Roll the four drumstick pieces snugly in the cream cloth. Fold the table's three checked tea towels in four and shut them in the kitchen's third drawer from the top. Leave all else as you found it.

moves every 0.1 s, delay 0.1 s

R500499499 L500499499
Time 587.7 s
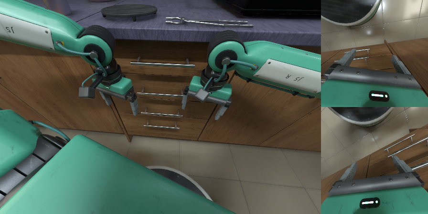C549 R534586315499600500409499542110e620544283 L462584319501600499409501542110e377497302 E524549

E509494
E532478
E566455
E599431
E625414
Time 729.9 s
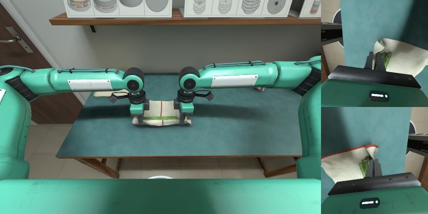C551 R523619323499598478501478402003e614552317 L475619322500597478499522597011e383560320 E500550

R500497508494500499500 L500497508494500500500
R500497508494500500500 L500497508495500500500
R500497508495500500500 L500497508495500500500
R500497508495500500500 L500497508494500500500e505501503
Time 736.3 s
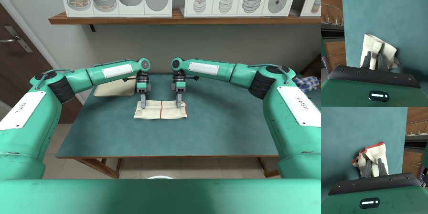C551 R523624350500575434501434425024e594564327 L475624349500575434499566575024e402570328 E500550

R500492504504500500516 L500492503504500500515
R498491501508500500500 L501491500508500500500
R497491497513500500515 L503490498513500500515
R496491496516500500500 L504490496516500500500e489483497
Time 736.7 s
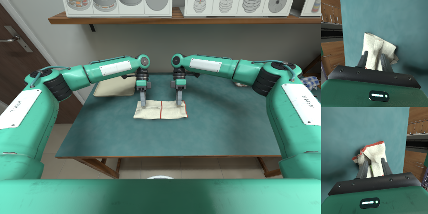C551 R523621351500582443501443418055e596560326 L476621350501582443499557582054e399566327 E500550

R496490496516500500515 L505491496516500500516
R496490496516500500500 L504491497516500500500
R496491497514500500500 L504491497514500500500
R498495498509500501500 L502494498509500500500
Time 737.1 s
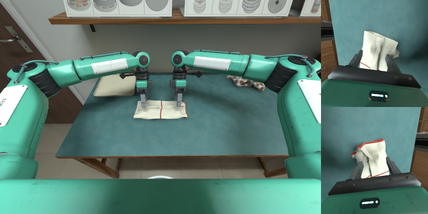C551 R521617350500593463501463407070e601554324 L478617349500593463499537593070e395560326 E500550

hold
R500500499500500500500
L500499499
hold
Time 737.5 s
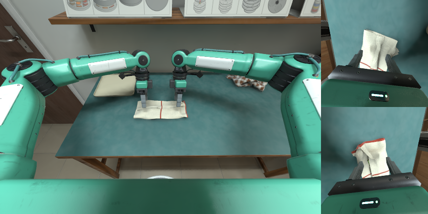C551 R521617350500594466501466406070e602554323 L478617349501594466499534594070e394560326 E500550

hold
hold
L500499499
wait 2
R496503499507500501500 L503502499506500499500
R492506499513500502500e504495498 L506506500513499499500
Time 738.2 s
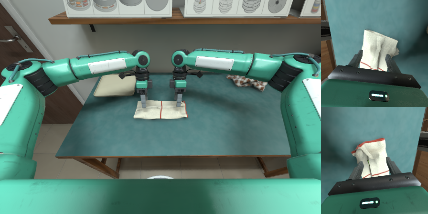C551 R520617350500594466501466406070e602554323 L478617349501594466499534594070e394559326 E500550

R490507498516500502500 L507508501516499498500
R490508499516501502500 L507508501516500498500
R490509500516501503500 L507509501516500498500
R491508500515500503500 L507508502515499498500
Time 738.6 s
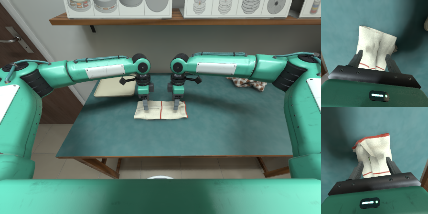C551 R516621350497599489501489401070e605553322 L481621350503599488499512599070e391559325 E500550

R494506500509500502500 L504506501510499498500
R497504500 L501504500
R499504500 L499504500
R500504500500500500500 L500504500
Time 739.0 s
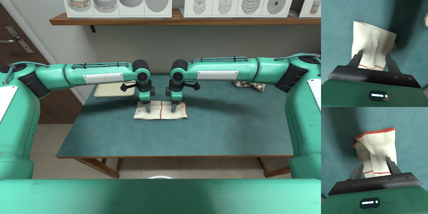C551 R514624350494600500501500400070e605553322 L482624350506600500499500600070e390560324 E500550

R500504500 L500504500
R500504500 L500503500
hold
L500500499
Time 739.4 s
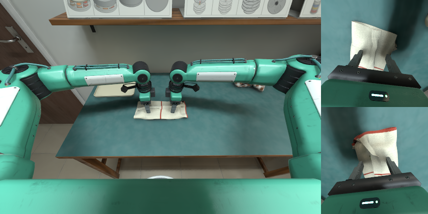C551 R514626350494600500501500400070e605554322 L482626350506600500499500600070e390561324 E500550

hold
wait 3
L500500500
hold
hold
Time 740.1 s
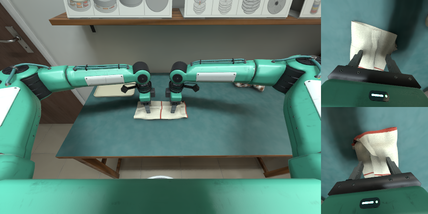C551 R514626350494600500501500400070e605554322 L482626351506600500499500600070e390561324 E500550

hold
L500499500
R500499501 L500499502
R500499503 L500499504
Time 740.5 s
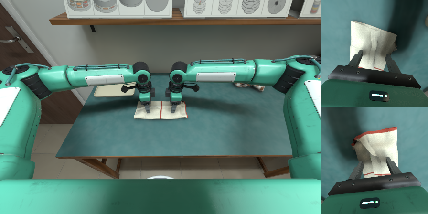C551 R514626351494600500501500400070e605554322 L482626351506600500499500600070e390561324 E500550

R500499504 L500499505
R500499504 L500499505500500500497
R500499504 L500499505500500500509
R500499504 L500500506
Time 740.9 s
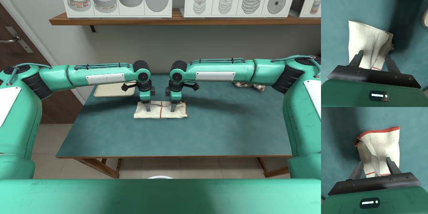C551 R514626353494600500501500400070e604555323 L482626354506600499499501600068e391562324 E500550

R500499504 L500500506
R500499504 L501500505
R500498504 L501499503
R500497504e497496501 L500498502
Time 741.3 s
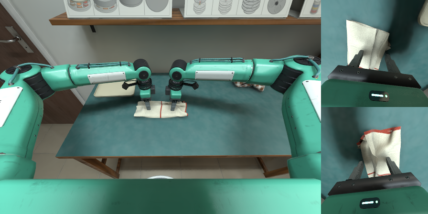C551 R514626355494600500501500400070e603555323 L482626356506600499499501600070e392562325 E500550

R500496504 L500497502e502497501
R500496503 L500497502e501494501
R500496503 L500497502e502496501
R500497503 L500498502e502500501
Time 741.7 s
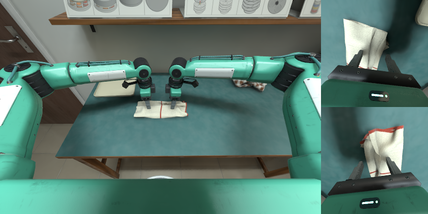C551 R514624357494600500501500400070e603552323 L482624357506600499499501600070e392559325 E500550

R500496505 L500496503e502500501
R500498504 L500497503
R500498504 L500498503
R500497505 L500498503
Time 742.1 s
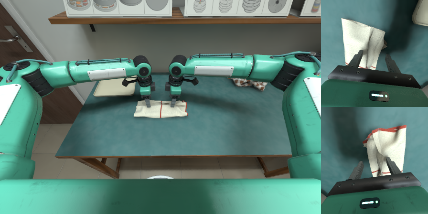C551 R514623359494600500501500400070e602552323 L482623359506600499499501600070e393559325 E500550

R500497505 L499498503
R500497504 L500497502
R500498502 L500498501
hold
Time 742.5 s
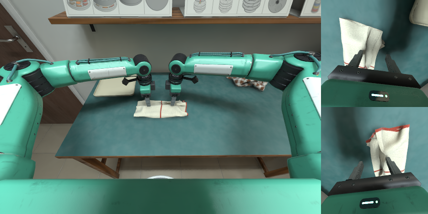C551 R514622361494600500501500400070e602552323 L482623360506600499499501600070e393559325 E500550

hold
hold
R500502499 L500500500
R500504499 L500500501
R500505499 L500501501
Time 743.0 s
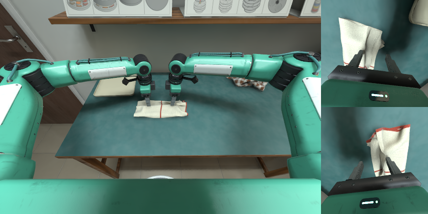C551 R514623361494600500501500400070e602553324 L482623360506600500499501600070e393559325 E500550

R500504499 L500501501
R500502500 L500501501
R500500503 L500500502
R500500504 L500500503
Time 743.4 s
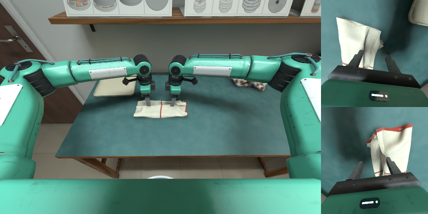C551 R514625362494600500501500400070e601553324 L482624361506600499499501600070e393559326 E500550

R500500505 L500500503
R500499505 L500500502
R500499505 L500499502
R500499504 L500499503
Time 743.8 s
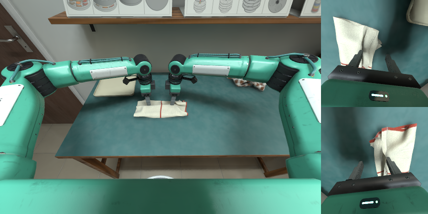C551 R514625364494600500501500400070e600554324 L482624363506600499499501600070e394560326 E500550

R500500505 L500499504
R500500506 L500500505
R500500505 L500500505
R500500505 L500500504
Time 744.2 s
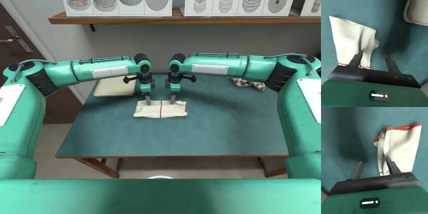C551 R514625366494600499501499400070e599554325 L482624365506600499499501600070e395560326 E500550

R500500505 L500499504
R500500505 L500499504
R500500505 L500499504
R500499503 L500500503
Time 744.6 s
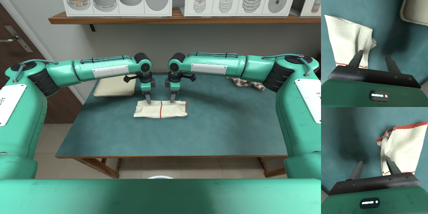C551 R514626369494600499501499400070e598555325 L482624367506600499499501600070e396560326 E500550

hold
L500499499
R500499499
hold
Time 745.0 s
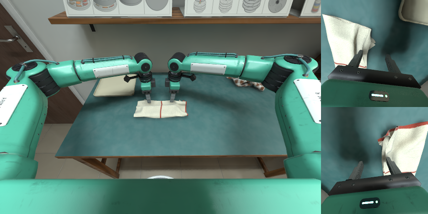C551 R514626369494600500501500400070e598555325 L482625368506600499499501600070e396560327 E500550

hold
R501494496500500500505 L499494497500500500506
R502488494501500500510e502492499 L499489494500500500510
R502484492 L499487493
R502486491500500500506 L499488491500500501507
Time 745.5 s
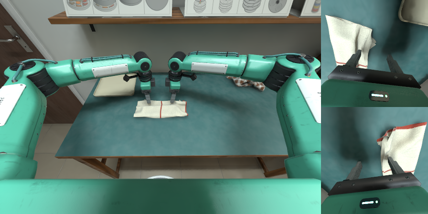C551 R515623368494600500501500400080e600553324 L482622366506600499499501600080e395559326 E500550

R503491486499500499500 L499492486
R503495480500500498506 L499495481500500501505
R502497476 L499497477500501502500
R502497476500500498506 L499497477500500502507
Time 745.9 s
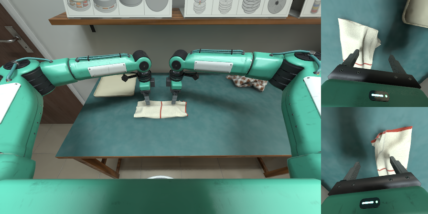C551 R516620361496600500501500400092e603551323 L482620360504600500499501600092e393558325 E500550

R502497476 L499498477500500502500
R502498476499500498506e503495498 L499498477500500502505e496496498
R502498476500500498500e503494498 L500497477e497495498
R502497478500500498500 L500497478500500501500
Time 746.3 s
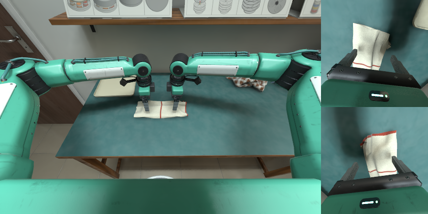C551 R516619352499600500501500400104e605549322 L481619351501600500499500600104e391556324 E500550

R501498485 L499498486
hold
L500499499
hold
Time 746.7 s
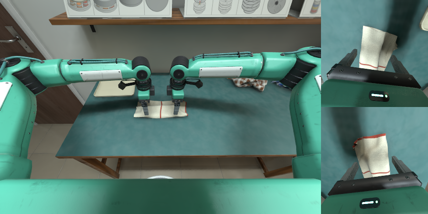C551 R517619347500600500501500400104e605548322 L481618347501600500499500600104e390556324 E500550

hold
hold
R500503497 L500503496
R500507496 L500508494500500501496
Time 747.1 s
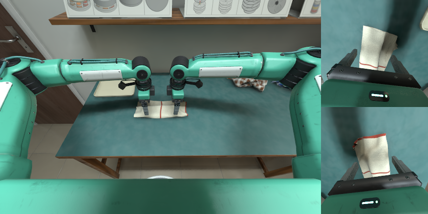C551 R517619347500600500501500400104e605549322 L481619346501600500499500600104e390556324 E500550

R500509495 L500510492
R501509495 L500509492500500500500
R501509495 L500509492
R500508495 L500509493
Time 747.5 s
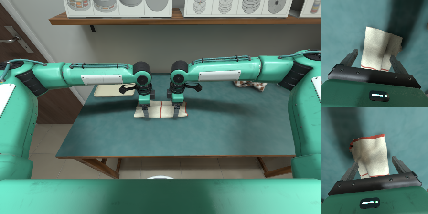C551 R517623345500600500501500400104e606551322 L481623343500600500499500600100e390558324 E500550

R499507497 L500508495
R500506499 L500506498
R500506499 L500505499
R500505499 L500505499
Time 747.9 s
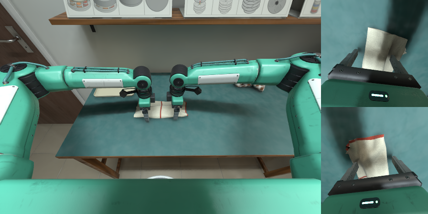C551 R517627344500600500501500400104e605553322 L481626342500600500499500600100e390560324 E500550

R500505499 L500505499
R500505499 L500505499
R500503499
L500501500
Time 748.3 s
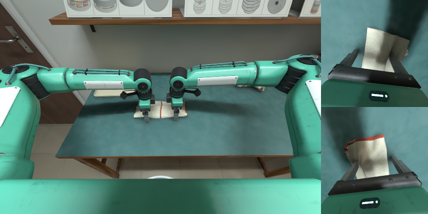C551 R517629344500600500501500400104e605554322 L481629342500600500499500600100e390561324 E500550

hold
hold
R500500497500500500496 L500499497500500500495
R500500495500500500492 L500499496500500500492
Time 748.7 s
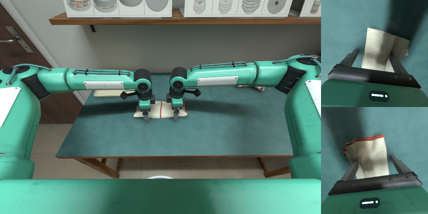C551 R517629344500600500501500400100e605554322 L481629342500600500499500600099e390561324 E500550

R500500493 L500500496
R500499493500500500496 L500500495500500500497
R501500494 L500500495
R501500494500500500493e499496500 L500499495500500500494
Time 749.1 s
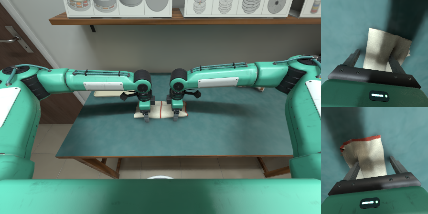C551 R517629342500600500501500400092e606554322 L481629340500600500499500600089e390562324 E500550

R500500493e500497500 L500499495
R499499493500500500494 L500499495500500500495
R500499494 L500500495
R500499494500500500493 L500500494500500500494
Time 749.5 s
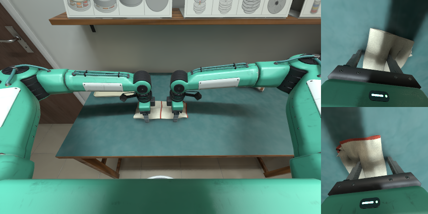C551 R517629339500600500501500400079e606553322 L481629339500600500499500600078e389562324 E500550

R500499494 L500500494
R500499494 L500500494
R500500496
hold
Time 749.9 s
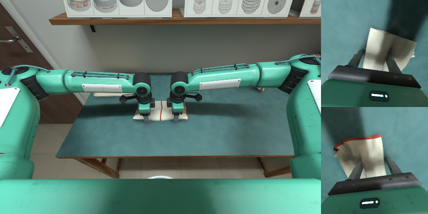C551 R517629338500600500501500400072e606553321 L481629337500600500499500600072e389562324 E500550

hold
R500499499
R500499498500500500495 L500499499500500500495
L501499498
R500499498500500500495 L501499497500500500495
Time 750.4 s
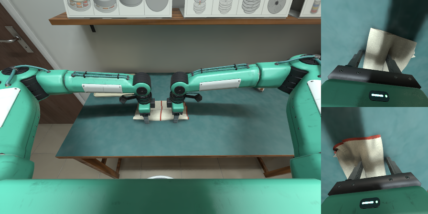C551 R517629337500600500501500400067e606553321 L481629337500600500499500600067e389562324 E500550

R500499497 L500500497500500500495
R500499497500500500496 L500500497500500500495
R500499497
R500499498500500500495 L500499497500500500495
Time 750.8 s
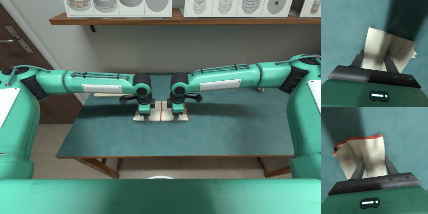C551 R517629337500600500501500400061e606553321 L481629336500600500499500600061e389562324 E500550

R500499498
R500499498 L500499497
R500499498
R500499497 L500499497
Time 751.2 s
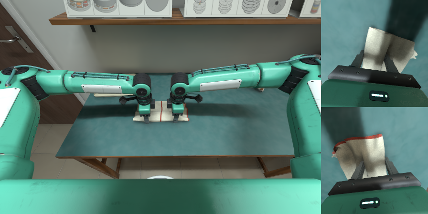C551 R517629336500600500501500400061e606553321 L481629335500600500499500600060e389562324 E500550

hold
R500499498 L500500497e502497501
R500499498 L500500497500500500505
R500499497500500500505 L500499497
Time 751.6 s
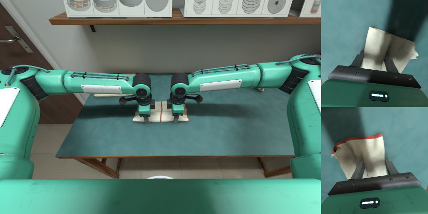C551 R517628336500600500501500400060e607553321 L481628335500600500499500600060e389559324 E500550

hold
R500500498 L500499498
R500499498 L500499498
R500499497 L500499497
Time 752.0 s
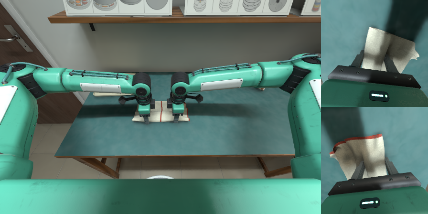C551 R517628335500600500501500400060e607553321 L481628334500600500499500600060e389559324 E500550

hold
R500499498 L500499498
hold
hold
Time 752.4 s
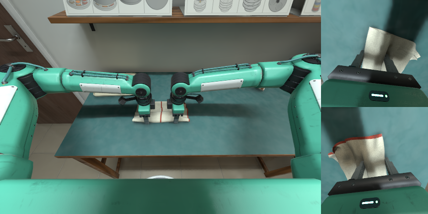C551 R517628334500600500501500400060e607553321 L481628334500600500499500600060e389559324 E500550

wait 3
R500498499505500500500 L500498498504500500500
R500496499509500500500 L500496498509500500500
R500495498511500500505 L500495498511500500505
R500495498512500500500 L500495498511500500500
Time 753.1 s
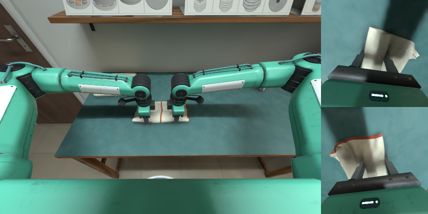C551 R517627334500600508501508400060e607551321 L481627333500600508499492600060e389558323 E500550

R500496499511500500500 L500495499511501500500
R500495499511500500505 L500495499511500500505
R500496498510500500505 L500496499510500501505
R500497498506500500505 L500497498506500501505
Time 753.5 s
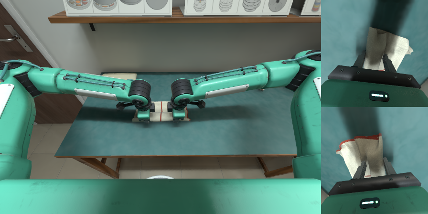C551 R517625334500597524501524403050e607550321 L481625333501597524499476597050e389557324 E500550

R500499499502500500505 L500498499502500500505
R500499500500500500505 L500499499500500500505
R500499499500500500505 L500499499500500500505
R500499499500500500505 L500499499500500500505
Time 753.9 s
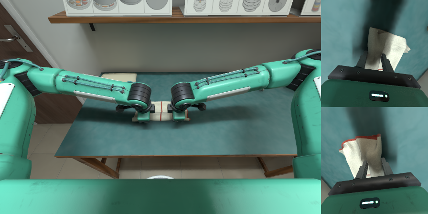C551 R517625334500596527501527404040e607549321 L481625333500596527499473596040e389556324 E500550

R500499499500500500505 L500499499500500500505
R500499499500500500509 L500500499500500500509
hold
hold
